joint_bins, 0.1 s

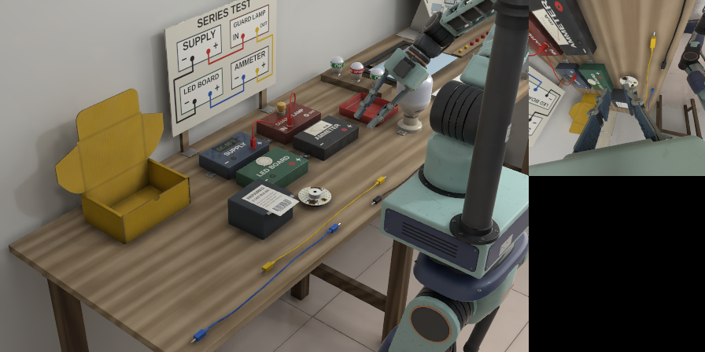R joints 91 56 50 102 -2 53 32, 400 -245 176, 31 59 -75, -92 -1 -40, 30. Torso joints 437. Base. Camera -503 1221 1090, 55 -64 -54, -76 -65 0

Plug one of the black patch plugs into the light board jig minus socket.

127 134 123 123 124 138 133 55 128 128 128 128
